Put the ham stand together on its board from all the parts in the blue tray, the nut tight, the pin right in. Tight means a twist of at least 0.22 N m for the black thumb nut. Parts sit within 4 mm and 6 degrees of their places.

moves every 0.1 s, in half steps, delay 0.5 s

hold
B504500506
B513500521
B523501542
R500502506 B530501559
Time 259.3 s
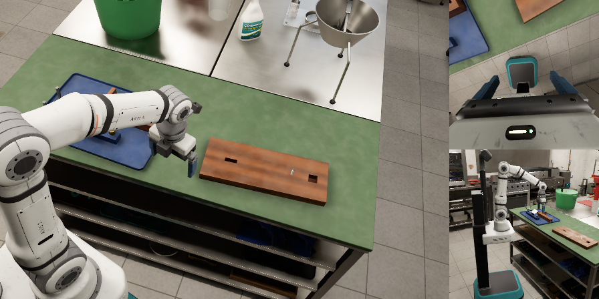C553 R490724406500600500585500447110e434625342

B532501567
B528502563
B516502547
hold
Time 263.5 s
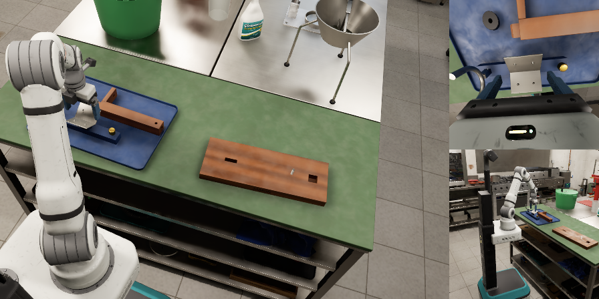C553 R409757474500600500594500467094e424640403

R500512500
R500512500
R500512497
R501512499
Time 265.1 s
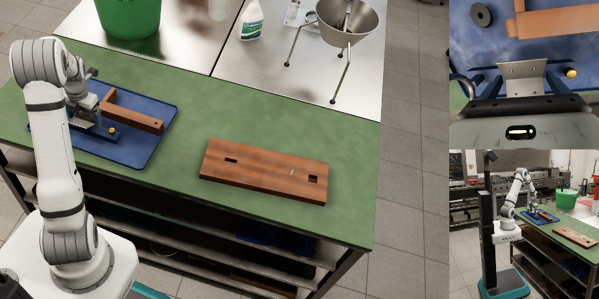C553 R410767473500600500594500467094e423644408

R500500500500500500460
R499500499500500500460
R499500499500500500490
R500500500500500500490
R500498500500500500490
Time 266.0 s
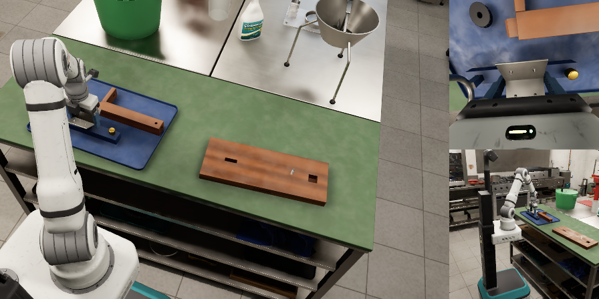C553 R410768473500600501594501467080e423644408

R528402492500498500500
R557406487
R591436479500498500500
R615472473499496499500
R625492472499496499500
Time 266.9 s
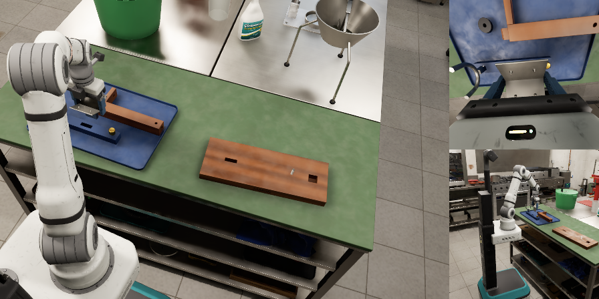C553 R420748471499600501595501468080e430635395

R627500470500496500500
R627500470499496499500
R628498472499496499500
R628500472500496497500
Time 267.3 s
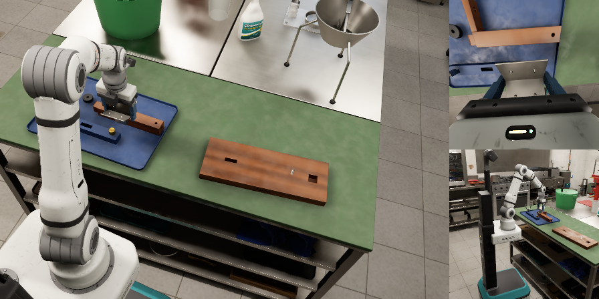C553 R443747466499600500596501470080e439633390

R627500470500496497500
R627500470500496497500
R628498472500496500500
R628500472500496500500
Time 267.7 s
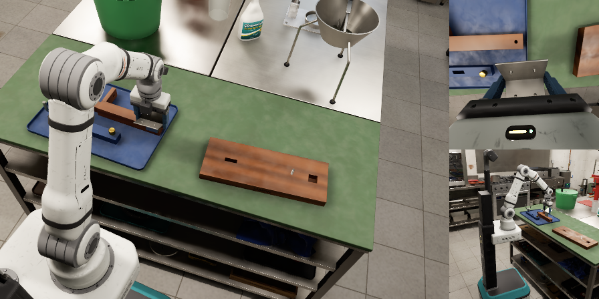C553 R468747460499600500596501473080e448633388

R625502472499496499500
R622508472500496497500
R609520476
R584540481499498499500
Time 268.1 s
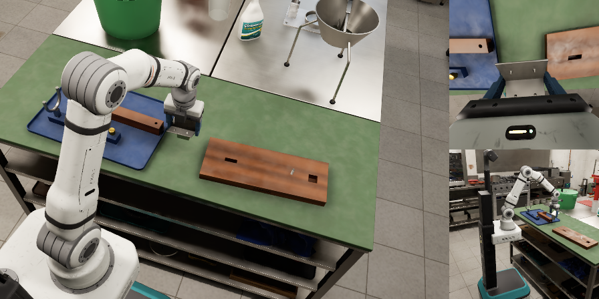C553 R497747454500600500597500476080e458635388

R553554488499498499500
R524554496
R507540499
R500518500
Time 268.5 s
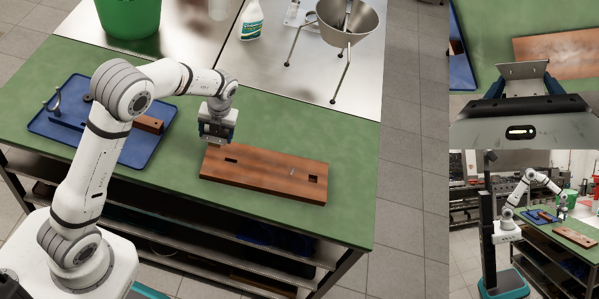C553 R522748449500600500598500479080e470640390

hold
hold
hold
R500500500
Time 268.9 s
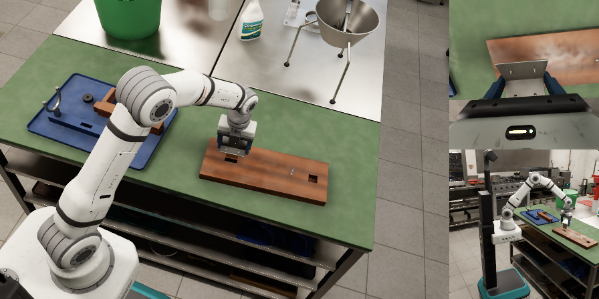C553 R535758446500600500598500480080e479646393

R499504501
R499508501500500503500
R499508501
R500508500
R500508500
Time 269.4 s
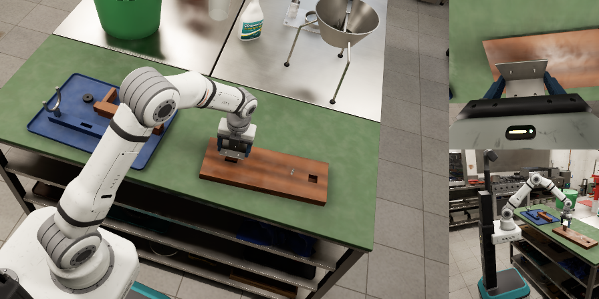C553 R535761446501600500598499480080e480647394

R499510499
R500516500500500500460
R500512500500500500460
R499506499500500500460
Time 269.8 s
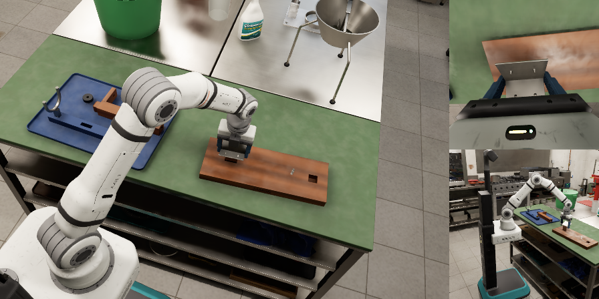C553 R535762447499600500598501480080e481648395

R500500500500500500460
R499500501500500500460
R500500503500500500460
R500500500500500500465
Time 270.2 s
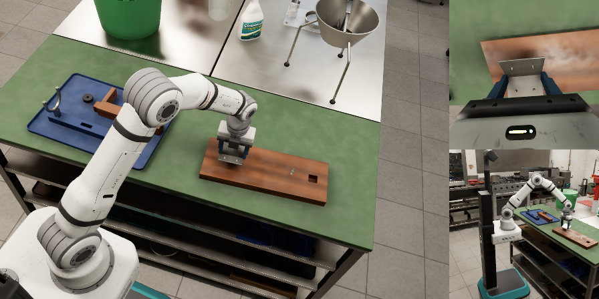C553 R535764447499600500598501480070e482649395

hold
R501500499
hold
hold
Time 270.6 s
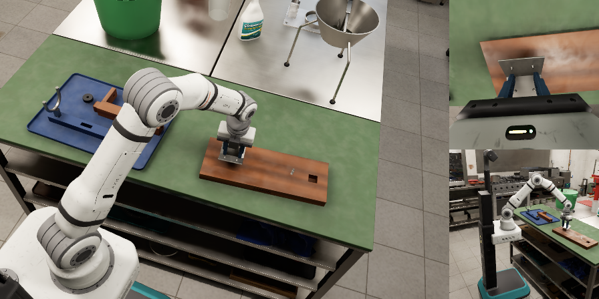C553 R535764447500600500598500480040e482649395

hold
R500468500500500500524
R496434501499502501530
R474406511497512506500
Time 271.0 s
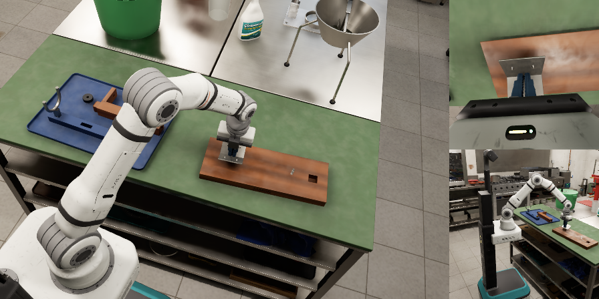C553 R534764447500600500598500480004e482649395

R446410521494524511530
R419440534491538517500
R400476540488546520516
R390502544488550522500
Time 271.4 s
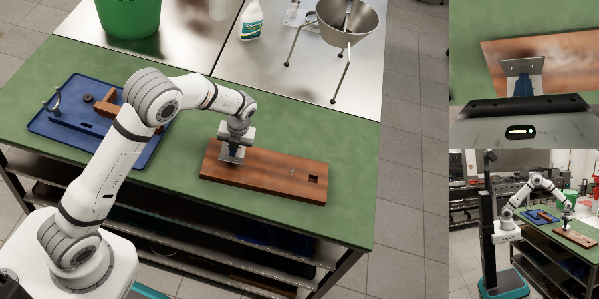C553 R535763447500600500598500480000e481648395

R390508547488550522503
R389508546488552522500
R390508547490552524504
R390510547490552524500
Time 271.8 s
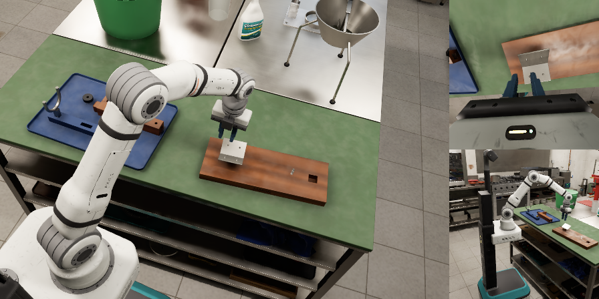C553 R528747450495600498595504469026e474643392

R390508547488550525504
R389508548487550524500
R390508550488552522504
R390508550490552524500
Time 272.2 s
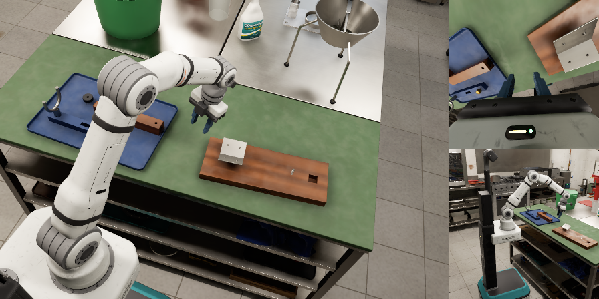C553 R506746458479598494577512438041e469643397

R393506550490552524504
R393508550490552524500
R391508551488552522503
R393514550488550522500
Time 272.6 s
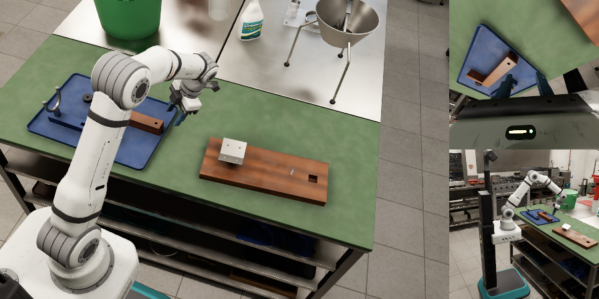C553 R484748467462593496548516414049e465645402

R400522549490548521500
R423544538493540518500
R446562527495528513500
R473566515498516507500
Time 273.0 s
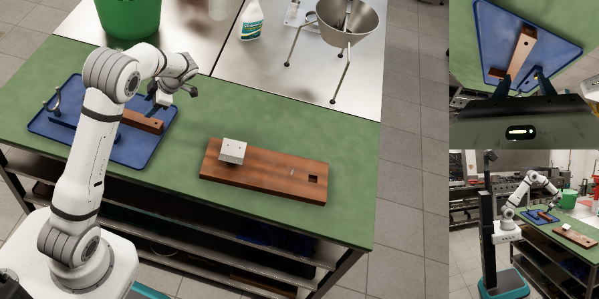C553 R459749479447585506507511401057e459645406

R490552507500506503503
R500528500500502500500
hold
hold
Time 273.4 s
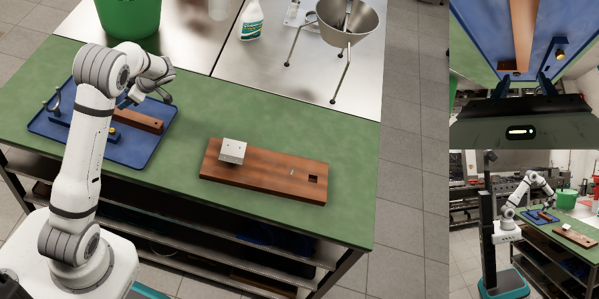C553 R439754488440578518475502403060e454647410

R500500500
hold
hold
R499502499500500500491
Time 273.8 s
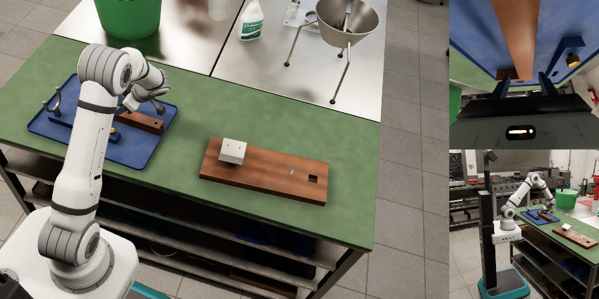C553 R435764490439576521468500405063e454652416

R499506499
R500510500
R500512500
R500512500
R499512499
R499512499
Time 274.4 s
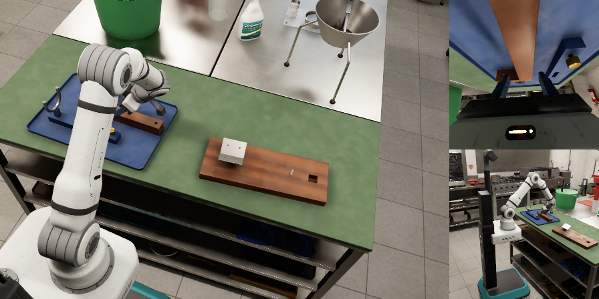C553 R435765489439577521468500405057e454652416

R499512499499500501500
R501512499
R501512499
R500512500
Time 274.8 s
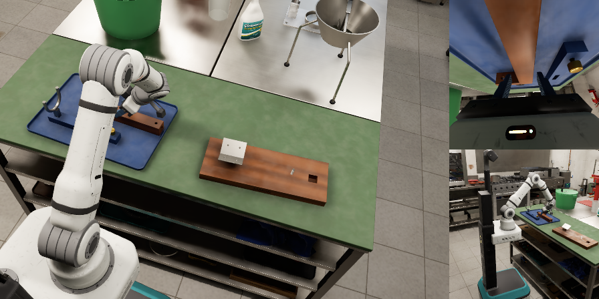C553 R435767489439577521468500405054e454653417

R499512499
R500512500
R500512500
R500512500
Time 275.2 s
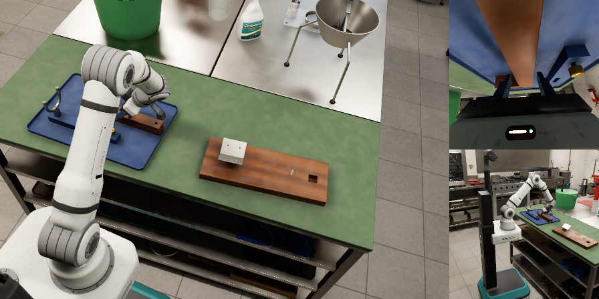C553 R435770489439576520468499405054e455654419

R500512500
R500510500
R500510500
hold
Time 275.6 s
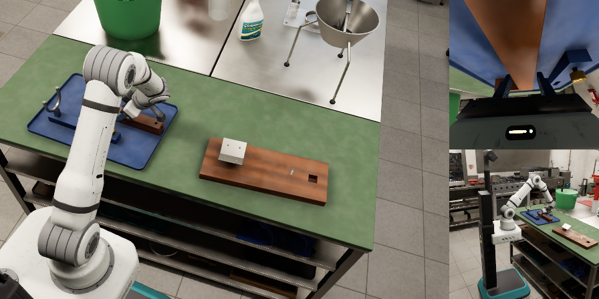C553 R435772489439576520468499405054e455656420

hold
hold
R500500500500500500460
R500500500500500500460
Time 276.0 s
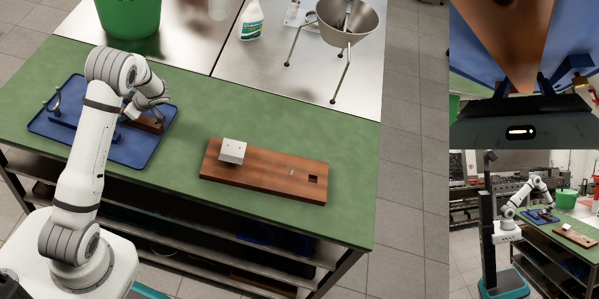C553 R435775489439576520468499405054e455657421

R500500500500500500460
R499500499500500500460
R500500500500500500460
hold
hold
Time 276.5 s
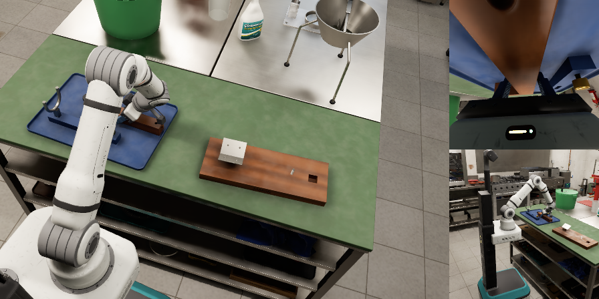C553 R435775489439576520468499405053e455658421

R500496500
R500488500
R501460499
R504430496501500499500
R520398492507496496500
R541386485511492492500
